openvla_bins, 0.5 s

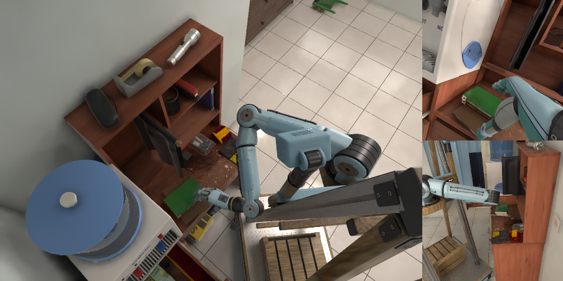R -31 292 1230, -56 39 73, -72 -67 -19, 96, tips 15 -9 124, 21 103 125, 4 103 126, -12 102 122, -27 100 105. Camera 1357, -2 -46 -89

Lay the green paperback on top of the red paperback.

128 128 128 129 128 129 255 128 128 128 128 131 127 128 128 128 128 130 128 127 130 128
